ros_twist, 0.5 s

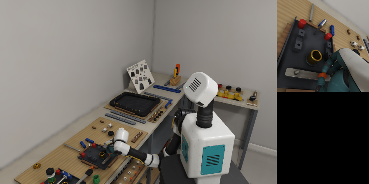R 436 -333 840, 0 0 -100, 57 -82 0, 4, tips 19 33 107, 18 58 109, 6 46 62, -10 44 55, -22 42 50. Base. Camera 397 739 1773, -11 -90 -42, -99 11 2

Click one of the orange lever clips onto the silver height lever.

twist: {linear: {x: 0.000, y: 0.000, z: -0.001}, angular: {x: 0.00, y: 0.00, z: 0.00}}
gripper: {position: 0.000}
thumb: {thumb_x: 0.000, thumb_y: 0.000, thumb_z: 0.000}
index: {index_x: 0.000, index_y: 0.000, index_z: 0.000}
middle: {middle_x: 0.000, middle_y: 0.000, middle_z: 0.000}
ring: {ring_x: 0.000, ring_y: 0.000, ring_z: 0.000}
little: {little_x: 0.000, little_y: 0.000, little_z: 0.000}
cmd_vel: {linear: {x: 0.000, y: 0.000}, angular: {z: 0.000}}
